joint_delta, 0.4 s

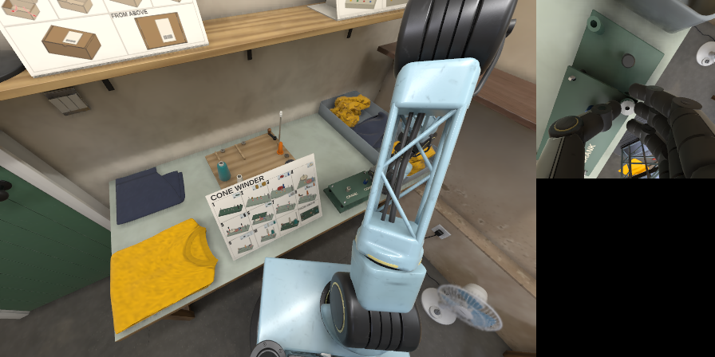R joints -2 34 -33 119 31 36 72, 564 -247 860, -1 -1 -100, -57 -82 1, 18, tips 0 -19 175, 30 13 176, 0 22 179, -30 13 176. Torso joints 454. Base. Camera 13 210 1596, 59 5 -81, 9 -100 0

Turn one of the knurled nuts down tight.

R417547385493604552886485t500506498i500501500m500491497r500501500 B500500500
